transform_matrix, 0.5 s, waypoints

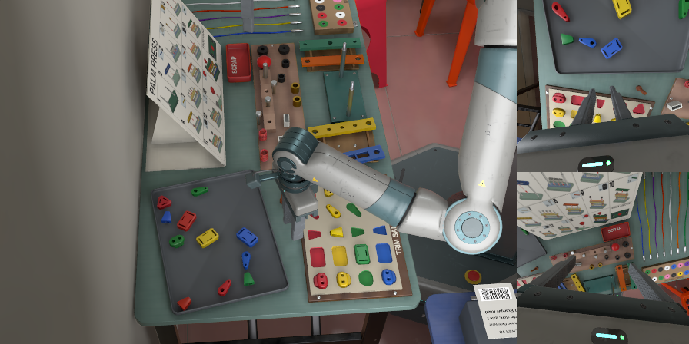R 597 86 977, 0 0 -100, 0 -100 0, 128. L 375 513 771, -1 0 -100, 64 -77 -1, 34. Camera 170 1288 2029, 21 -57 -80, -95 -32 -2
right matrix: 1.000 -0.001 -0.002 0.597 -0.001 -1.000 -0.003 0.086 -0.002 0.003 -1.000 0.977; gripper: 0.128
left matrix: 0.767 0.641 -0.008 0.375 0.641 -0.767 0.004 0.513 -0.003 -0.008 -1.000 0.771; gripper: 0.034

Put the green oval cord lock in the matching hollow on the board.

right matrix: 1.000 -0.001 -0.002 0.597 -0.001 -1.000 -0.001 0.085 -0.002 0.001 -1.000 0.977
left matrix: 0.658 0.753 0.001 0.578 0.753 -0.658 0.004 0.593 0.003 -0.002 -1.000 0.768
